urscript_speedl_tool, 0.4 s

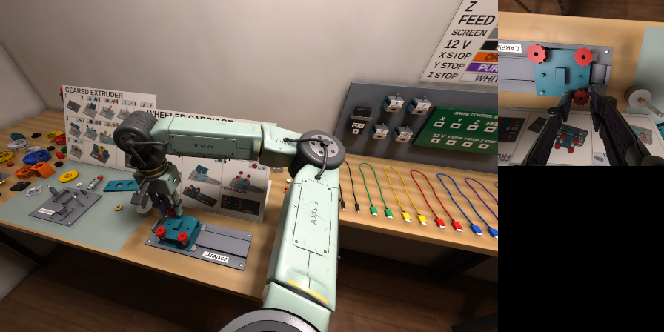R -219 448 334, 0 100 0, -98 0 19, 29. Base. Camera 524, 0 65 76, 100 0 0

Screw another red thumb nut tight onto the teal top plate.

speedl(in_tool([0.002, 0.000, -0.001, 0.00, 0.00, -2.08]), a=5)
rq_move(193)
set_base([0.000, 0.000, 0.000])
